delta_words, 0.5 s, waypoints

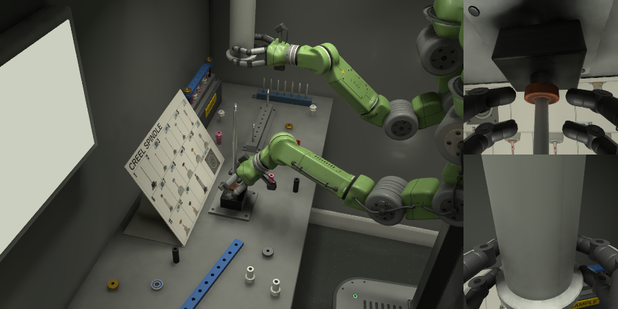R 41 635 1356, -89 9 44, 45 0 90, 65, tips 18 -43 146, 18 39 146, -18 48 146, -18 -51 146. L 0 975 1117, -60 76 27, -42 0 -91, 45, tips 18 30 131, 18 -31 130, -18 -30 130, -18 30 130. Base. Camera 1812, 1 61 79, 100 -1 0

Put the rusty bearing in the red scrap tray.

R up 1 near 1 tipaway 0 close 15t500544485i500439468m500435472r500568473 L right 0 close 13t500496499i500509500m500513500r500487500 B500500500
